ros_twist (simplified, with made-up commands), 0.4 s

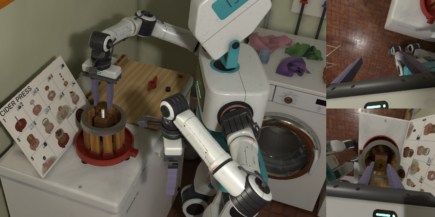R 490 -27 244, 0 0 -100, 92 -40 0, 42. L 270 340 259, 0 0 -100, 0 -100 0, 128. Base. Camera 377 1271 1243, -6 -78 -62, -100 5 5

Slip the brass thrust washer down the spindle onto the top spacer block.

right_twist: {linear: {x: 0.001, y: 0.000, z: -0.061}, angular: {x: 0.01, y: 0.00, z: 0.00}}
right_gripper: {position: 0.032}
left_twist: {linear: {x: 0.000, y: 0.000, z: 0.000}, angular: {x: 0.00, y: 0.00, z: 0.00}}
left_gripper: {position: 0.128}
cmd_vel: {linear: {x: 0.000, y: 0.000}, angular: {z: 0.000}}
